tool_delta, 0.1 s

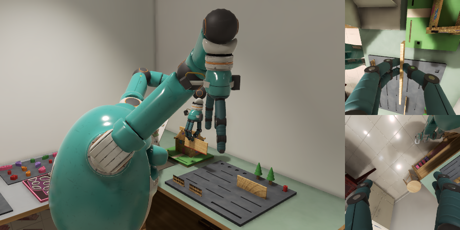R 100 264 748, 0 100 0, -1 0 100, 126, tips 0 -75 146, 12 74 147, -12 74 147. L 103 621 1694, -14 98 -13, 76 19 63, 0, tips 0 7 145, 12 -10 146, -12 -10 146. Base. Camera 789, 0 28 96, 100 0 0

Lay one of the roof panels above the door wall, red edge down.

R500500500 L555509481507500500499t500488494i500510496m500510496 B500500500
